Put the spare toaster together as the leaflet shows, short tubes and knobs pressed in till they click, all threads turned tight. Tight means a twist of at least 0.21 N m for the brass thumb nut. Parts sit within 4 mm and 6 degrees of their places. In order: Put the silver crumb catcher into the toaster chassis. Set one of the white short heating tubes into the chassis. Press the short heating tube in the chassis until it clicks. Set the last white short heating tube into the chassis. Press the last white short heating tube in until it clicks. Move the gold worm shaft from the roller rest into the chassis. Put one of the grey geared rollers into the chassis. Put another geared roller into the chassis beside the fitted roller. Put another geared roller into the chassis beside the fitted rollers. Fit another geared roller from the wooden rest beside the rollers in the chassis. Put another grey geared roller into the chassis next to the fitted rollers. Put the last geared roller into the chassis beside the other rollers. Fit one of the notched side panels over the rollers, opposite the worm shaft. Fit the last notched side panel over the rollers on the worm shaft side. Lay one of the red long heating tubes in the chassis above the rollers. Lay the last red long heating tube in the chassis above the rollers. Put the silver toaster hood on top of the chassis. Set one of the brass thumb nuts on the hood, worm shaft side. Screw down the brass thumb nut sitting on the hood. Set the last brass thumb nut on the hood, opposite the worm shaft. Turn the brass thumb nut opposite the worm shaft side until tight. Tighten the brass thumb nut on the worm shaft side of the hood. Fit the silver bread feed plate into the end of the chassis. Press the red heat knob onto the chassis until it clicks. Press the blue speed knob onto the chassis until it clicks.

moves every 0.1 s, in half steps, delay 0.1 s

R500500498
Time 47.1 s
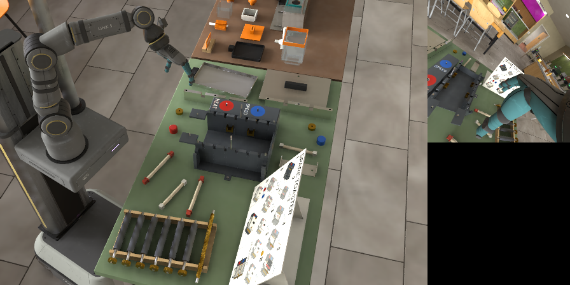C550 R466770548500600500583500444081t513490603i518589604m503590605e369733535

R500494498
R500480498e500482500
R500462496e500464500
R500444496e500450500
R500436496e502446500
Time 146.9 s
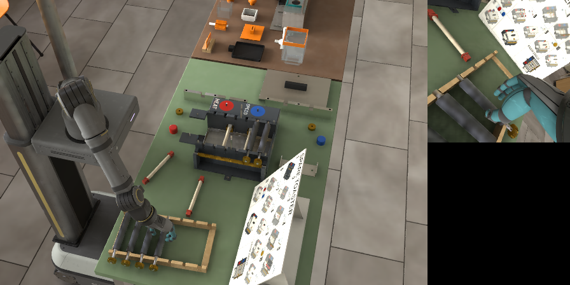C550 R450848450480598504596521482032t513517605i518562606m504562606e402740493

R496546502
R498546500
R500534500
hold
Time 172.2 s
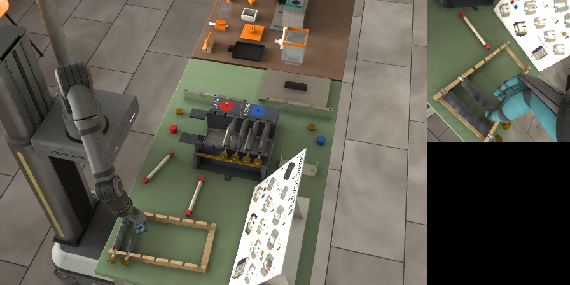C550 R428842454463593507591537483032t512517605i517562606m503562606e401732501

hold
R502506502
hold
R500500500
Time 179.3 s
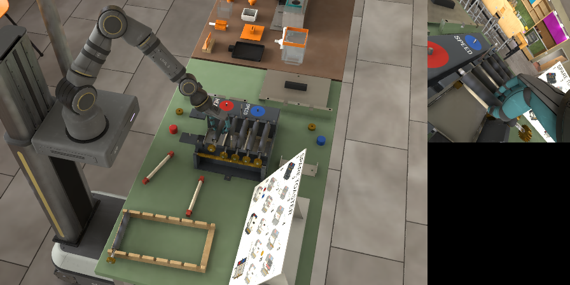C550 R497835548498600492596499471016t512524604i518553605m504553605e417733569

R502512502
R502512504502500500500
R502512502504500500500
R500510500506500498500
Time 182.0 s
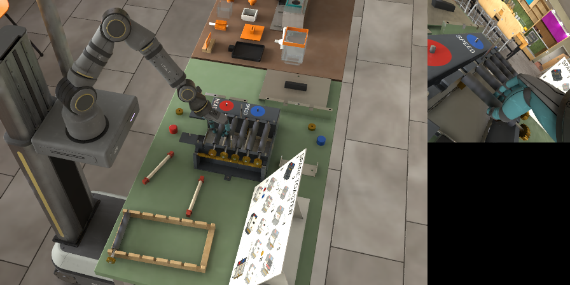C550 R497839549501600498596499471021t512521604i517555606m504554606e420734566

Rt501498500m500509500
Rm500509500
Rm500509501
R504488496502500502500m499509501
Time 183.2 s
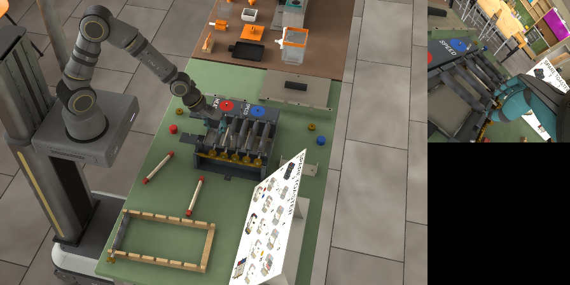C550 R490821532497600500596503472032t513517604i517562606m504563606e407720546

R429494353502496508500e462486417
R423498357502496508500e463492433
R413498358502496508500
R401498358502496508500
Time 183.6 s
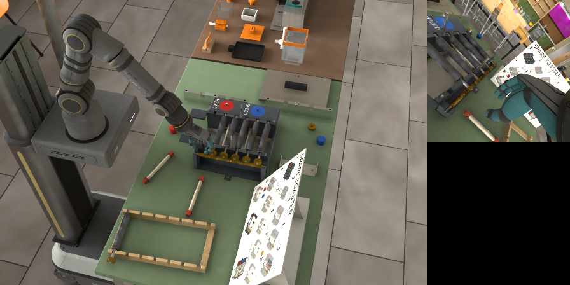C550 R479820512493600501596507474032t513517604i517562606m504562606e402719536

R388500362504494508500
R380500370502494508500
R372500378502494508500
R366500386502496508500
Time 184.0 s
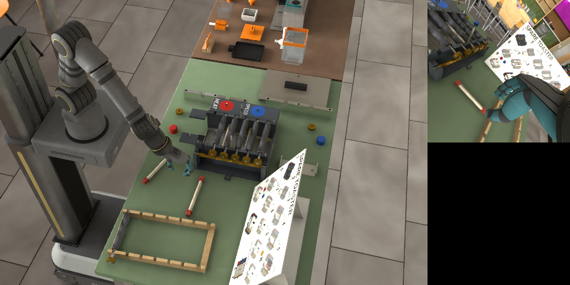C550 R462820490488599503597512477032t513517604i517562606m504562606e396718529

R362500391502496508500
R360504397502496508500
R360510399502496508500
R370530410502496508500
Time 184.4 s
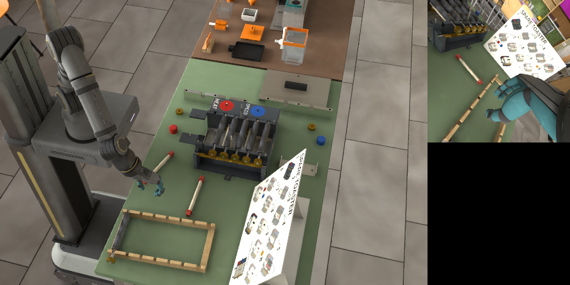C550 R437820470484599504597516480032t513517604i517562606m504562606e392719523

R389560424
R419592445500498506500
R451620465
R474626482
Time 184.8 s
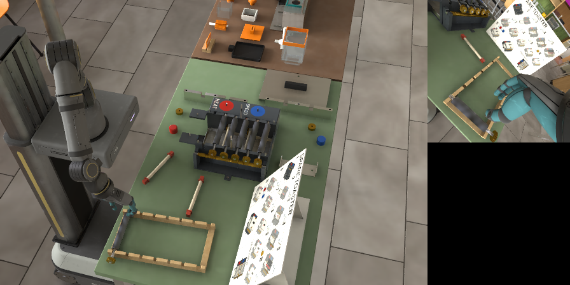C550 R420828459481598504596519482032t513517604i517562606m504562606e393722514

R490608494
R498576498
R500540500
R502518502
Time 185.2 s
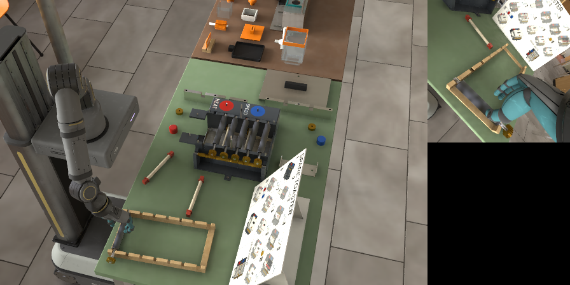C550 R417847456480598504596520482032t513517604i517562606m504562606e394731500

hold
hold
hold
hold
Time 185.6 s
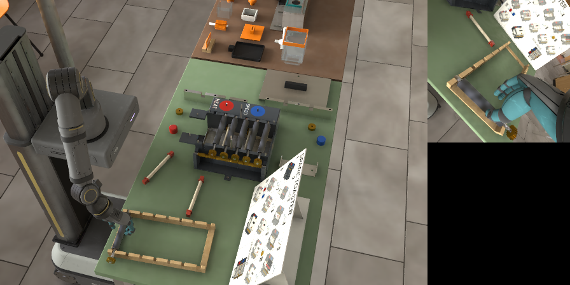C550 R417848456480598504596520482032t513517604i517562606m504562606e394732499

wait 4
R496516502
R492532504500502502500
R492546504
R494546502
R498534502
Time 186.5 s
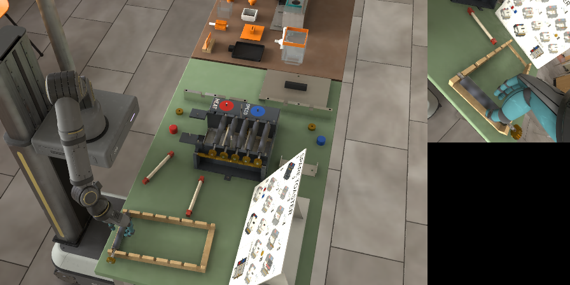C550 R416852457479598504596521481032t513517604i517562606m504562606e394734497

hold
hold
Rt500502500i500496500m500496500
Rt500504500i500494500m500494500
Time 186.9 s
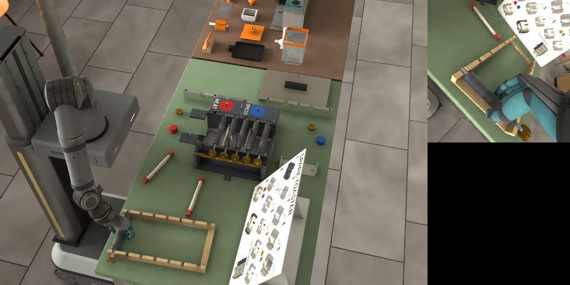C550 R416856457479598504596521481032t513517604i517562606m504562606e393736494

Rt500504500i500494499m500494499
Rt500504500i500494499m500494499
Rt500504500i500494500m500494500
Rt500504500i500501500
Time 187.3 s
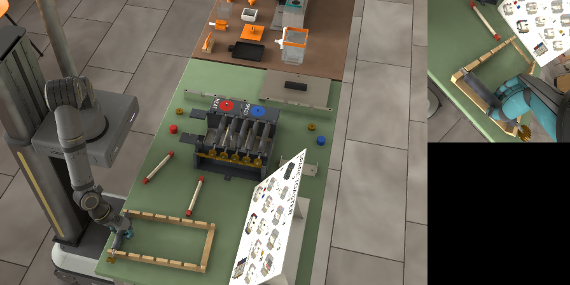C550 R416856457479598504596521481022t513521604i517556605m504556605e393736494

Rt500501500i500501500m499500500
Rt500507498i500497498m500499498
Rt501513497i500492498m500497498
Rt501515495i500490497m500494497
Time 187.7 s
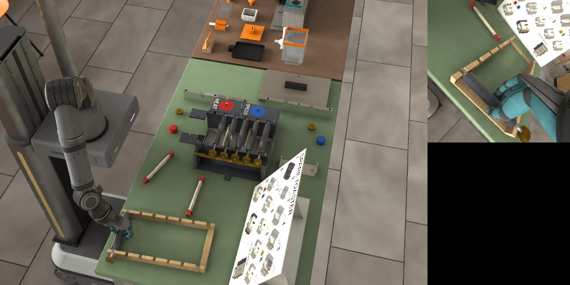C550 R416856457479598504596521481018t513523604i518554605m503554605e393736494

hold
Rt501515495i499490497m500493498
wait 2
R500478498
R502452500
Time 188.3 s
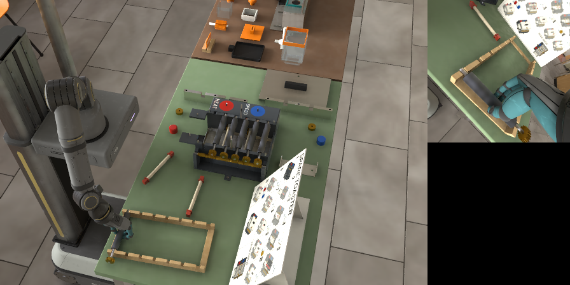C550 R416856457479598504596521481017t513524604i517553605m503553605e393736494

R504412500
R510382504
R530372513500500498500
R554382525
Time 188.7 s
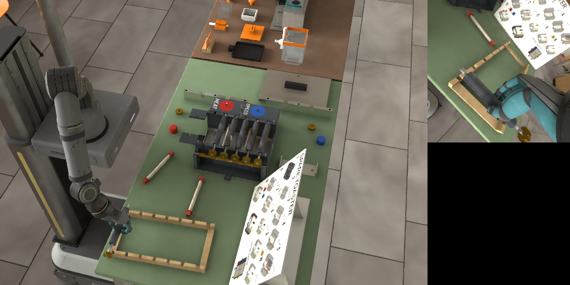C550 R416842457479598503596521481017t513524604i517553605m503553605e394727506

R589412540500502496500
R619442552500502496500
R643470561498502494500
R655486567498502494500
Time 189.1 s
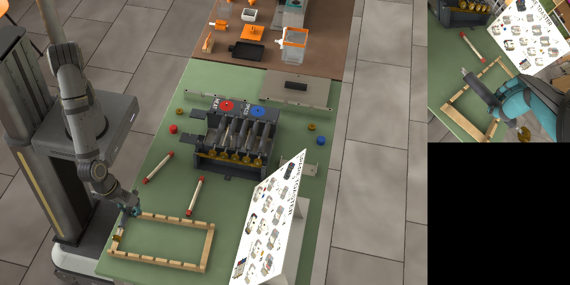C550 R428829462481598503596519480017t513524604i517553605m503553605e395722515

R657496571496502492500
R657498577496502492500
R650498587496502492500
R642498599496502492500
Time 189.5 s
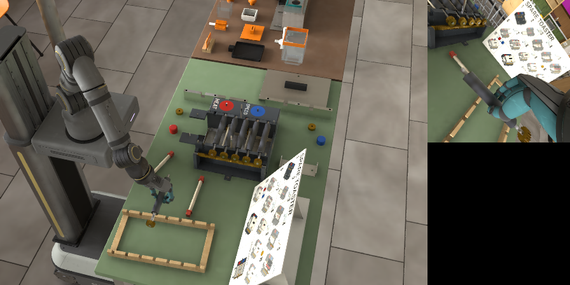C550 R454827473484599502596516479017t513524604i517553605m503553605e401722519

R628498614496502490500
R614498630496502490500
R591498646496502490500
R571498655496502490500
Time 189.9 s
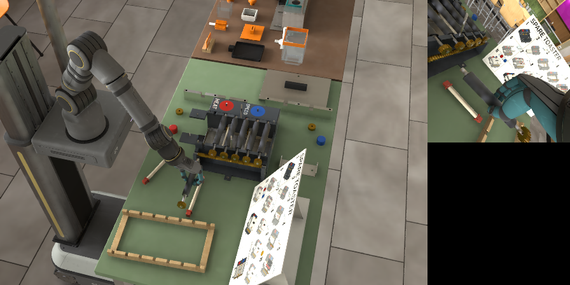C550 R476827491489599500597511477017t513524604i517553605m503553605e408723525

R547498659496502492500
R529498657496502492500
R515498652496502492500
R509498648
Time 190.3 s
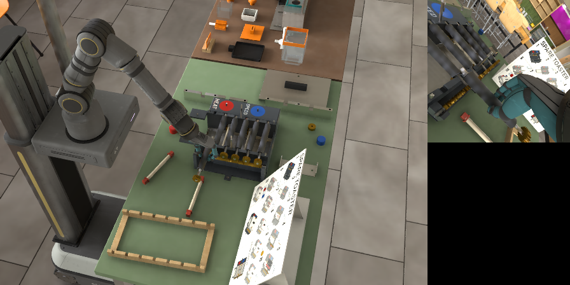C550 R485828516493600497597506476017t513524604i517553605m503553605e412722539

R505498642498500494500
R506502636496500494500
R506508620496500492500
R504520586498500494500
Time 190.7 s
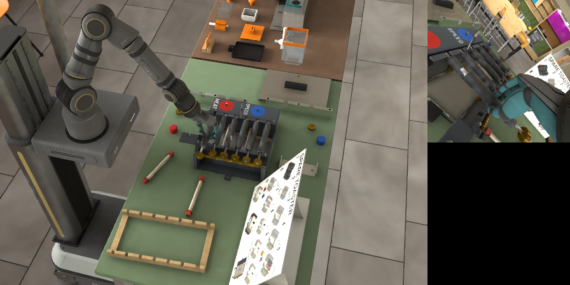C550 R487828539496600496597503475017t513524604i517553605m503553605e410724559

R501528550
R500524522
hold
Rt500514496
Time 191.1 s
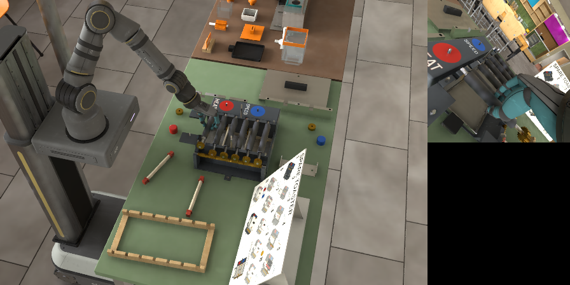C550 R487832550499600495597500474017t513524604i517553605m503553605e409728569

hold
hold
hold
hold
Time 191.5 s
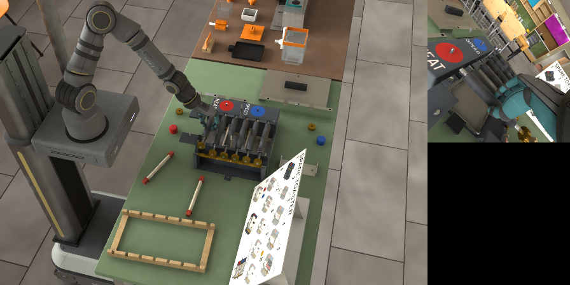C550 R487832551499600495597500475017t512524604i517553605m503553605e409728569

R500498496
hold
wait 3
R500502498498500500500
R500508498496500502500
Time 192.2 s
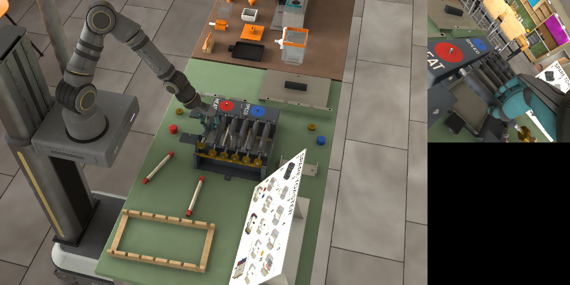C550 R487832551499600495597500475017t512524604i517553605m503553605e410728568

R500512500
R500514500496500502500
R500514500
R500514498
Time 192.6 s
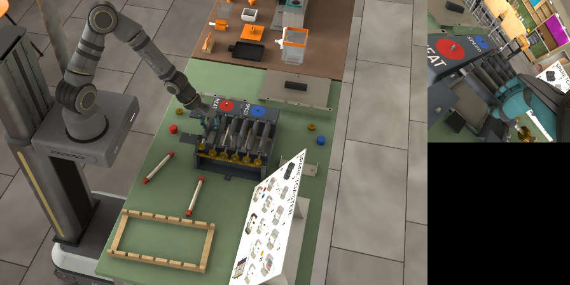C550 R487834551498600493597500475017t512524604i517553605m503553605e410730571

R500512500
R500512502
R502512504
R502512502502500500500
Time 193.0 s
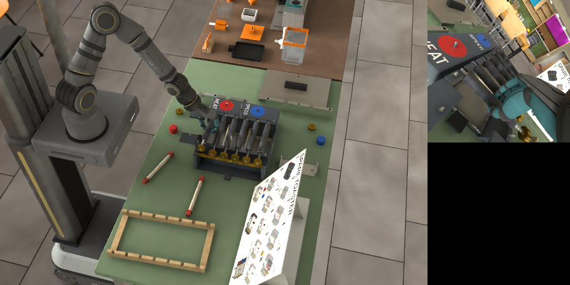C550 R487837551498600492597500475017t512524604i517553605m503553605e412731571

R500512500506500498500
R498512496510500498500
R498510494514500496500
hold
